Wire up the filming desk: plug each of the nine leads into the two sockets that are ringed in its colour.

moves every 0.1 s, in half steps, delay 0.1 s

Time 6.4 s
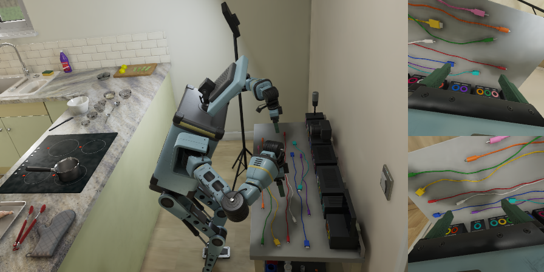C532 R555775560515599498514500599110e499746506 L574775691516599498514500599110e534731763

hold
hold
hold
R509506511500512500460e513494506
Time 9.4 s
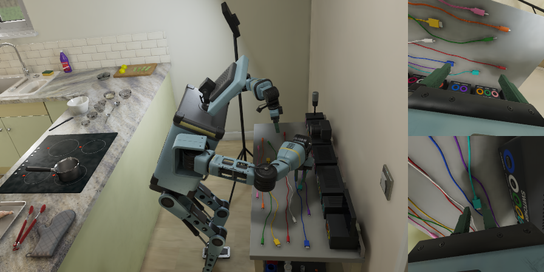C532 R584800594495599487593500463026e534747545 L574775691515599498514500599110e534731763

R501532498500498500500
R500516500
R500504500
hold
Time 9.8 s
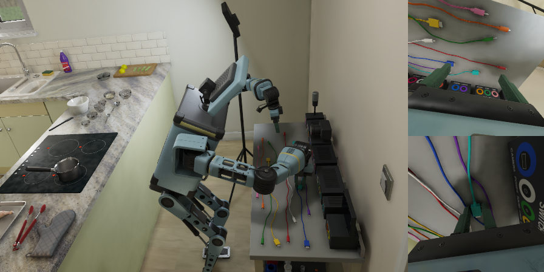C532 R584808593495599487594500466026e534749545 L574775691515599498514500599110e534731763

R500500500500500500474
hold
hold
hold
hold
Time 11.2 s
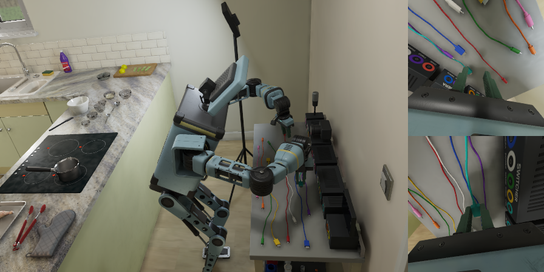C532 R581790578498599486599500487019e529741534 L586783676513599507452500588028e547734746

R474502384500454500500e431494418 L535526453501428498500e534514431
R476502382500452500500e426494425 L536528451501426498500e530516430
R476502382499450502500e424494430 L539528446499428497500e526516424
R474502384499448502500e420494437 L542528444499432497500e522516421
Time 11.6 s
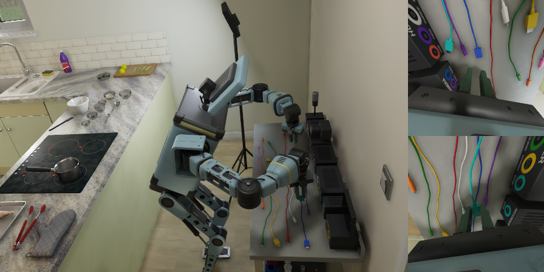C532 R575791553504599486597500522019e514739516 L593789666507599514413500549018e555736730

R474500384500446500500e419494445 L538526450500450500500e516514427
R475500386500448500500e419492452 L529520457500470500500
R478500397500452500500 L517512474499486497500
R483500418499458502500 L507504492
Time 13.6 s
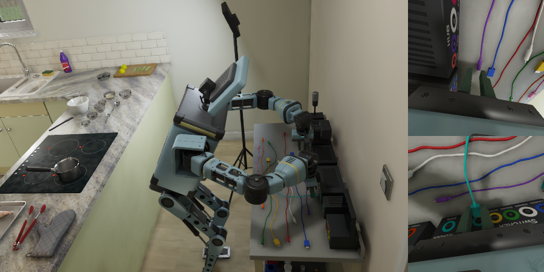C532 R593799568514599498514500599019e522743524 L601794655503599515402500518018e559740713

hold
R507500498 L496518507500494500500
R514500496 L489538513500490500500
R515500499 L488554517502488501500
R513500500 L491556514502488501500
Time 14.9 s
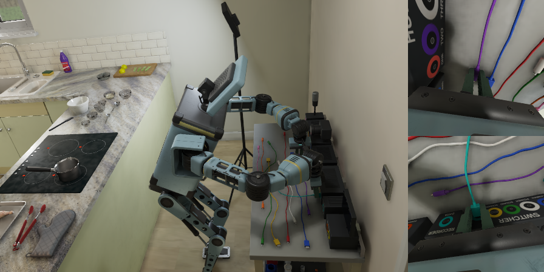C532 R597799567511599498513500599019e525743529 L598808658502599515400501509010e557748716

R534504494499500483500
R532504494499500483500
R523502495501498490500
R514500496501498498500
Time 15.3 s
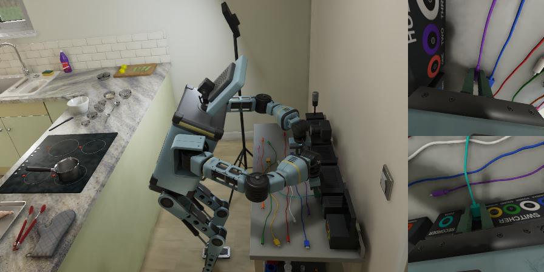C532 R597799567516599497514500599019e524743527 L598808658502599515400501509010e557748716

R509500499501498503500
R504500499501498503500
hold
R504500499
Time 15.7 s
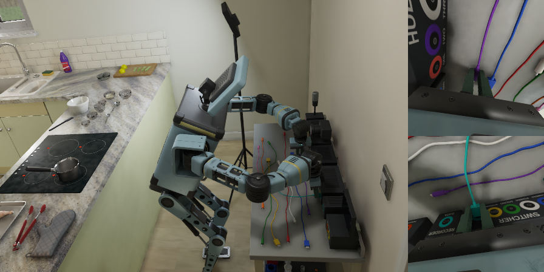C532 R597799567514599498514500599019e524743527 L599808658502599515400500509010e557748716

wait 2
R504500499500498500510 L498482499e501486503
R504500499500498500508 L495460503500502500500e504472506
L496432513501508498500
R498498499 L490420528501516498500
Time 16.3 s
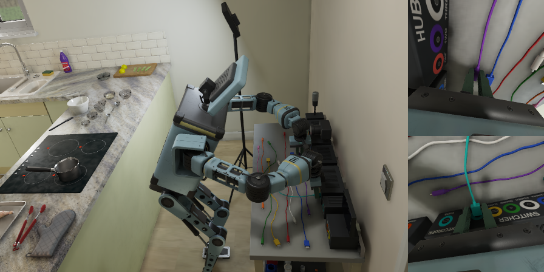C532 R598799567514599498514500599027e524743527 L598804658502599515400501510010e557745716

R491480501 L494436561499524496500
R486464510e498478493 L498470594497528495500
R487462546500504500500e509476510 L502492613497532495500
R489468583500510500500 L502500619498538493500
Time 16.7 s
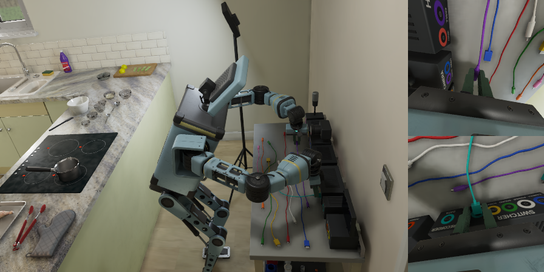C532 R596795567514599499513499599027e524741526 L597792671508599513404504526010e554739731

R492482611500512500500 L502502619496542492500e439492606
R496496625500514500500 L502502619494542492500e426490606
R497508628499514502500 L502500619494544492500
R499512622499514502500 L502502619494548492500
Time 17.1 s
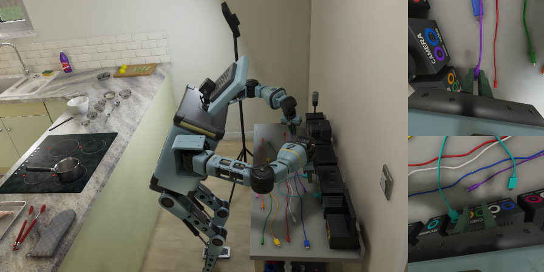C532 R595791590514599498521499598027e532739538 L598792697517598507416511553010e541737755

R498514599500510500500 L503502617492548493500
R498512569e518502554 L502502614492548493500
R499508535500502500500 L501500604494544494500
R500502513 L501500585493540496500
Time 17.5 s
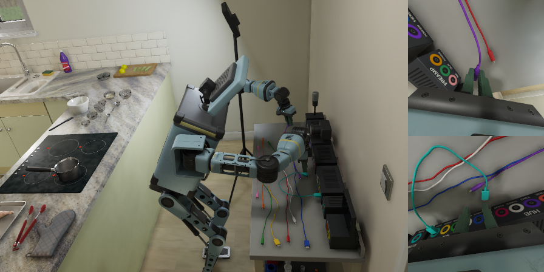C532 R595794611513599496529500596027e538741554 L599792723524597494441520578010e523737771

L504500537494532498500
L507500485496526499500
L508500431494530498500
L510500394492538497500
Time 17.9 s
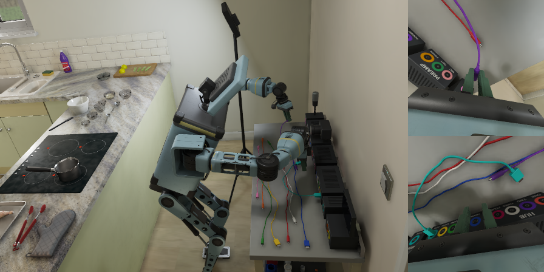C532 R594794613513599496529500596027e539741556 L600792732524596484462524589010e517737775

L512500377491540497500e557506462
L510500375490540499500e556504460
L510498375490538499500e561508451
R500500500 L512502375492534499500e561510445
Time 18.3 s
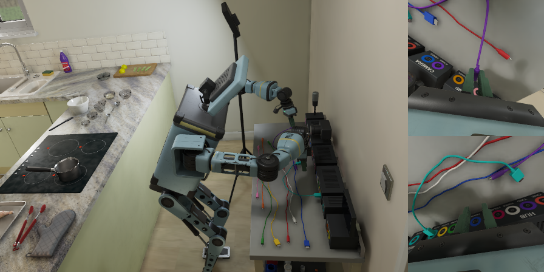C532 R595794613513599496529500596027e539741555 L602792707519594471490531595010e528739767

L520514391494526500500
L526528412494522500500
L526536448
L523534480498504499500
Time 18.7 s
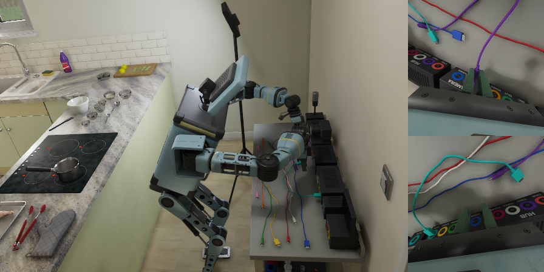C532 R595794613513599496529500596027e539741555 L605795683511592463510536593010e541742754

L513522498
L506508502
L502500501
hold
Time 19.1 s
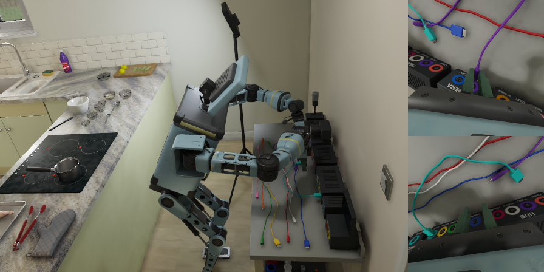C532 R595794613513599496529500596027e539741555 L609800681511592462512537592010e543745751

hold
hold
R499498515 L507500498
R497496533501496498500 L514500496
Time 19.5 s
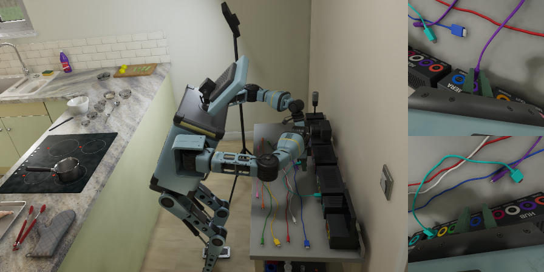C532 R595794613513599496529500596027e539741555 L609800680511592462512536592010e543745751

R495494551501480498500 L513500498
R494494561500462500500 L513500500
R493494563500446500500 L511500498
R494496557500438500500e506490532 L511500498
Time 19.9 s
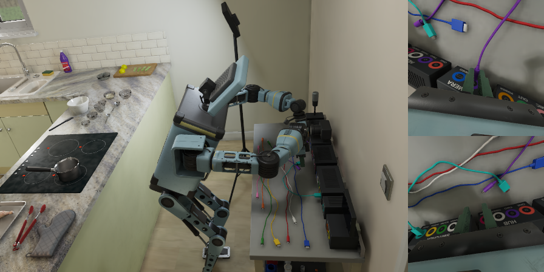C532 R594793623514599498515500599027e540741562 L612800680511592462512537592010e545745749

R495500553500436500500 L513500500
R495502553500442500500 L517498499
R494506551502458501500 L524498498
R497510541502474501500 L530500498500498494500
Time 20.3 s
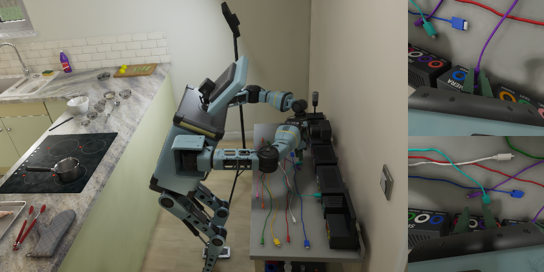C532 R592793635513599504469500595027e541740569 L612800680509592462512536592010e546746747

R502508524500488500500 L535502497
R503504509 L537502496499496491500
L538502494498494489500
L531502496498494487500
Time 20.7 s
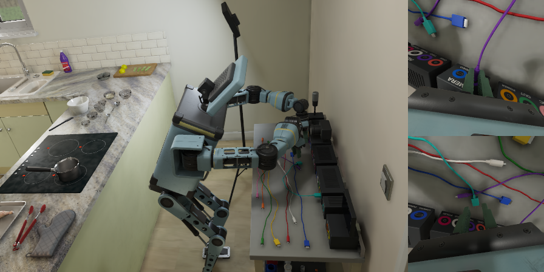C532 R591793641513599506458500591027e542741574 L614800680509592463513536592011e547746744

L531504496497494484500
R507506498 L531502496497494484500
L522502497499496491500
L513500498499498497500
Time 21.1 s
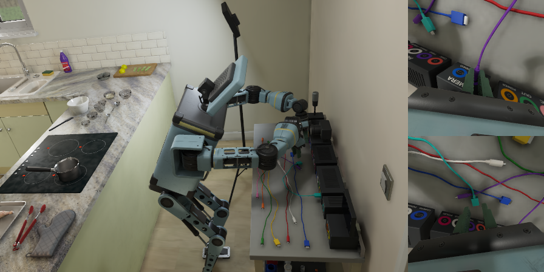C532 R591793641513599506458500591027e542741574 L614800680512592463512536593010e546746746

L507500498500500500500e500492500
L503500499499500502500
L503500499
hold
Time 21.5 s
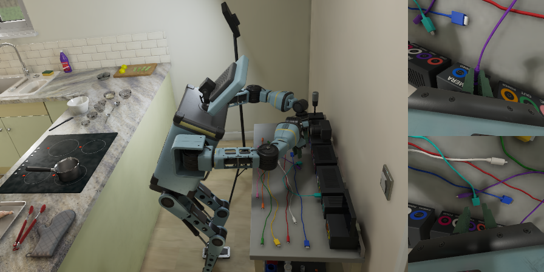C532 R592794641513599506458500591027e542741574 L614800680510592463512536593010e546745746

hold
R504518501500502500500 L503500499498500499510
R510538501500504500500 L503500499498500499509
R510554501500506500500
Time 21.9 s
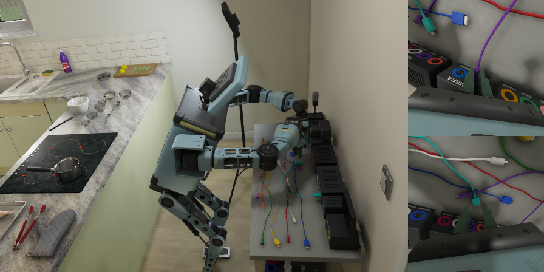C532 R592795641513599506459500591027e541741574 L614800679510592463512536592016e546745746

R508554503 L500498500
R504544501500502500500 L493482502
R502532501 L489466502503504499500
R500516500 L481464506509522499500
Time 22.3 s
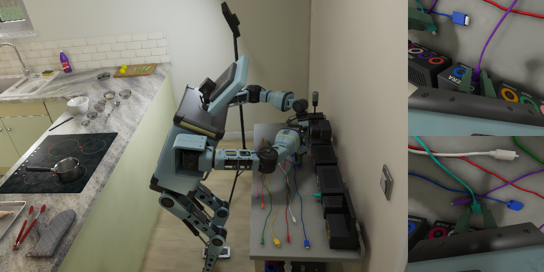C532 R594806641513599505461500592027e541747577 L614798680511592462512537592019e546744747

R498506499500500500473 L475470511515542499500
L471476516518558496500
R500500500 L471484518520566492500e502476501
L475488519521568488500
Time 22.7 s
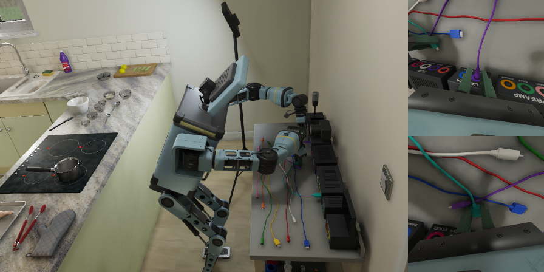C532 R594809642513599505461500592020e540749577 L609791682504595469538527588019e546741747

L474492521520568486500
L472496520518568485500
L473496523514564484500
L474496521509548486500
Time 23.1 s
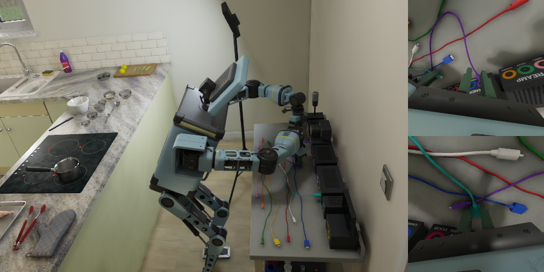C532 R594808642513599505461500592019e540749577 L603790686502598483579509560019e545737749

L475496519505530491500
L482496511503514497500
L492498504
hold
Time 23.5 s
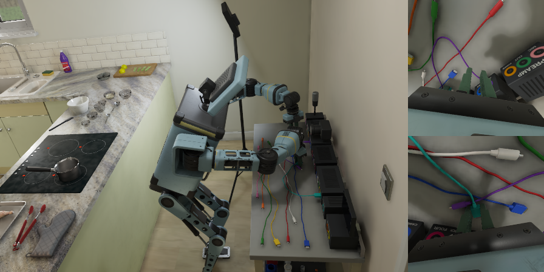C532 R594808642513599505461500592019e540749577 L598789690506599487592500538019e542737754

hold
hold
hold
R500480500e503482497 L496502482500500500507
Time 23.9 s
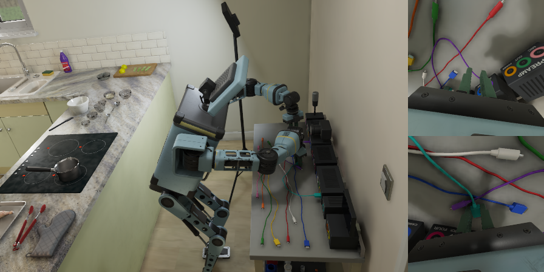C532 R594808642513599505461500592019e540749577 L598789690505599487592500538019e542737754

R501456498 L491502465500496500500
R501432485501504498500 L489502458498474499500e511496485
R498424468501510498500 L492502461497448497500e508494490
R496444431501512498500 L494502466497434497500
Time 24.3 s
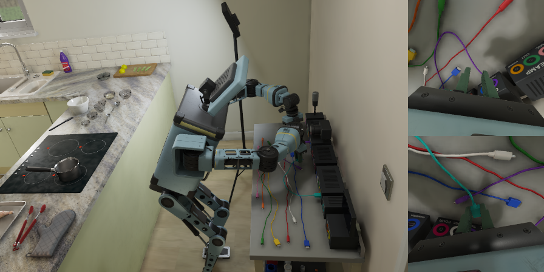C532 R594800640514599505463500593019e541744575 L597789684507599487589500546026e544737751

R492474398501514498500 L495502471497428497500
R490494380503518497500 L498502476497426495500
R491500377501520496500e468498388 L496502480497426495500
R491502377501520496500e463496397 L496502482497426495500
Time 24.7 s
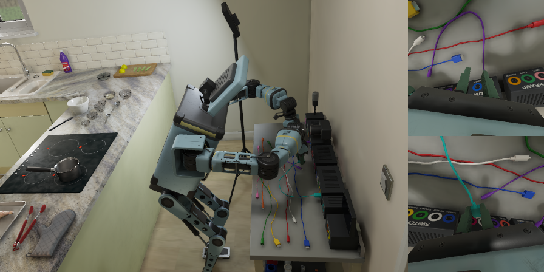C532 R592792621517598505473500596019e538741555 L596790678516598491554500584026e545737749

R491500377501522496500e455498401 L498500482498424493500
R489502376499522496500e449500407 L498500482500424494500
R489502376499522496500e445502414 L497502484500426494500
R491502377499522496500e442500421 L497502484500426494500
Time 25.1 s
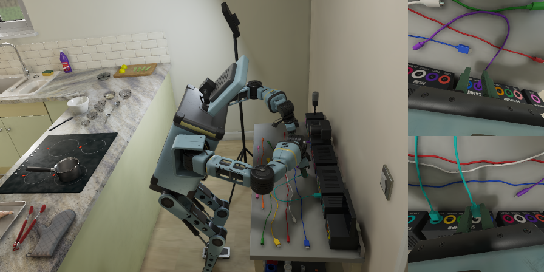C532 R590792594521598503489500599019e529740533 L595790674522597500501500600026e548737744

R492502375499522496500e440498427 L494504485502426494500
R492500375499520496500e438496433 L494502485502426494500e519500456
R493504377499516496500e438498441 L493504483504424495500e520500454
R503514391499514497500e451502458 L491502482504424495500e519504449
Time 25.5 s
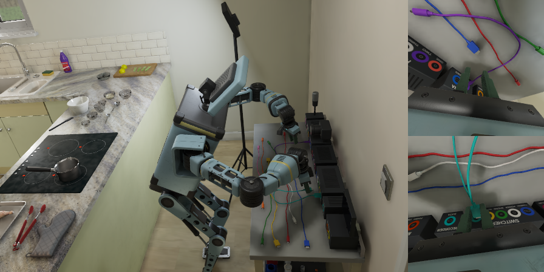C532 R587793566524597499505500600019e515740517 L593791670522596514448500585026e553738735

R511530411498512499500e468510477 L489506482503426497500e517510449
R520536448e489512494 L490506480503428497500e515506448
R522536480 L491510476505432497500e515490448
R515522499 L490510473505450497500e512488453
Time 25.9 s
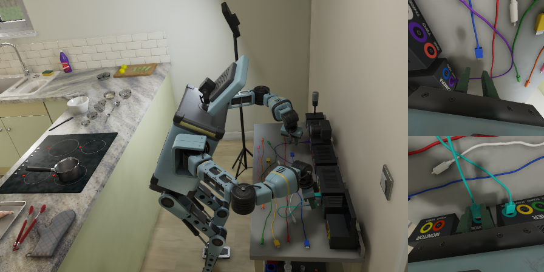C532 R589798547526597497514500599019e508742511 L591791666513595527410500544026e556739724

R506508500501500498500 L491508476503468499500e507498467
L492504485501484498500
L496504492
hold
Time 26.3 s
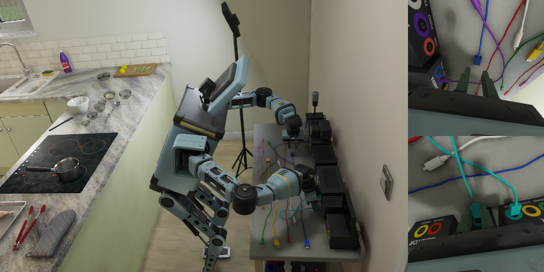C532 R591801547526596497513500599019e509743512 L589793661506595532402500518026e558738716

hold
hold
R506498502 L500520506499498502500
R512498502 L501540509499496502500
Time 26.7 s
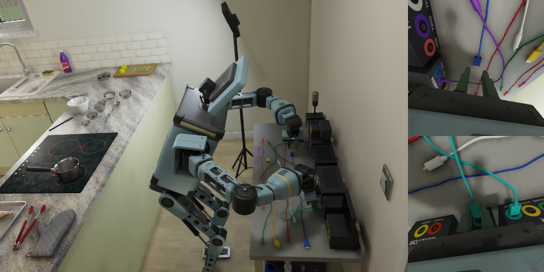C532 R591801547526596497513500599019e509743512 L589794661506595532402500518026e558738716

R513498500 L501552509500494500500
R511500499 L500554506
R511500498 L499546504500498500500
R516498497 L499532502
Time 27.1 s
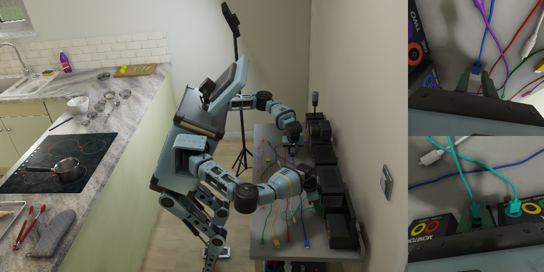C532 R593801547526597497513500599019e511743513 L589805663505595532401500515026e558744717

R522500497
R528500497499500496500 L503506499500500500473
R533500496498500493500
R535500495499502491500
